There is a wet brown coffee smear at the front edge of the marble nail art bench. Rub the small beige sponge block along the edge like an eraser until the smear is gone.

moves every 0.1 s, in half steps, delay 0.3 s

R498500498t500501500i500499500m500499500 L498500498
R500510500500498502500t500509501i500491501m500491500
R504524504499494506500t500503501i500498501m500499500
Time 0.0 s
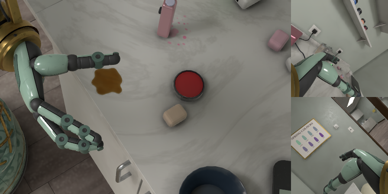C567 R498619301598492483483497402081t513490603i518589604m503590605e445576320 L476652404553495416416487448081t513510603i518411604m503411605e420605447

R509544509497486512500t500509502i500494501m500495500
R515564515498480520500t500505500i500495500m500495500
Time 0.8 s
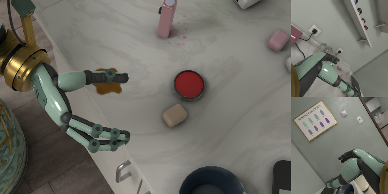C567 R505643307599515506507491401068t513500605i518581606m503580605e458588323 L476652404553495416416486448081t513510603i518411604m503411605e420605447

R520582520497476526500t500499500
R522580520497476526500
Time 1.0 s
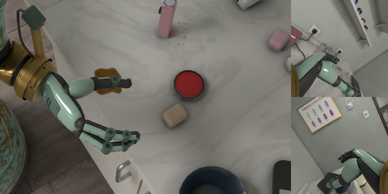C567 R507652310596524515517491402066t513501605i518580606m503579605e462594323 L476652404553495416416486448081t513510603i518411604m503411605e420605447

R522580518496476524500
R522582518496476524500
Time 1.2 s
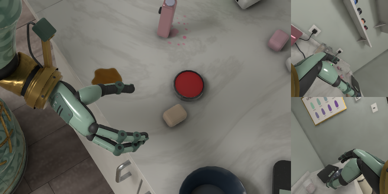C567 R510662313591534523527492404066t513501605i518579606m503579605e465599324 L476652404553495416416486448081t513510603i518411604m503411605e420605447

R522580520496476524500
R522578520496476524500
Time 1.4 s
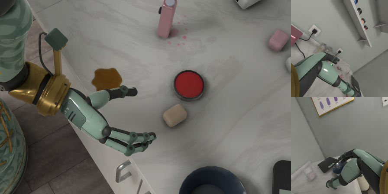C567 R512671315585542531537493407066t513500605i518579606m503579605e467604324 L476652404553495416416486448081t513510603i518411604m503411605e420605448

R518566516496480520500
R511546511497486514500
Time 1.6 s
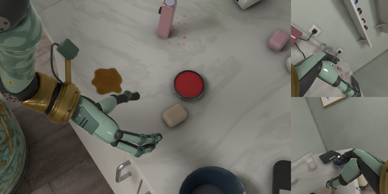C567 R515681318578550538546496411066t513500605i518579606m503579605e468609323 L476652404553495416416486448081t513510603i518411604m503411605e420605448

R505524506499492508500
R498508500
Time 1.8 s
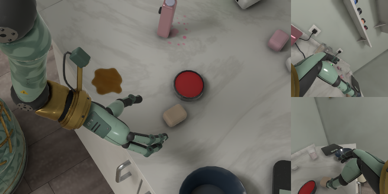C567 R517689320570557543553498415066t513500605i518579606m503579605e469614323 L476652404553495416416486448081t513510603i518411604m503411605e420605448

hold
hold
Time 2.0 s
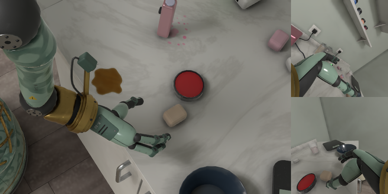C567 R518692321567560545556500417066t513500605i518579606m503579605e470615322 L476652404553495416416486448081t513510603i518411604m503411605e420605448

hold
R500500500
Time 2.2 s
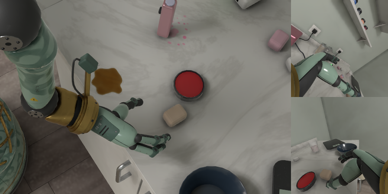C567 R518693321566560545556500417066t513500605i518579606m503579605e470615322 L476652404553495416416486448081t513510603i518411604m503411605e420605448

Rt500505500i500497500m500495500
R506504503t500512500i500490500m500488500
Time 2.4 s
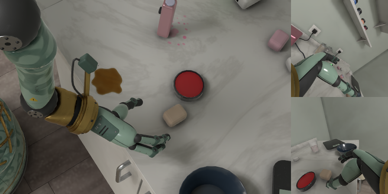C567 R518692321566560545556500417066t513500605i518579606m503579605e470615322 L476652404553495416416486448081t513510603i518411604m503411605e420605448

R515512511502500500500i500490500
R526526518502500498500t500504500i500491500m500495500e501536514
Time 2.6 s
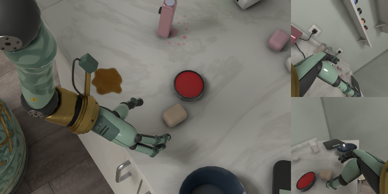C567 R518693321566560545556500417065t513501605i518578606m504578605e470616322 L476652404553495416416486448081t513510603i518411604m503411605e420605448

R534536521502500496500t500503500i500497500m500497500e502550518
R534536523
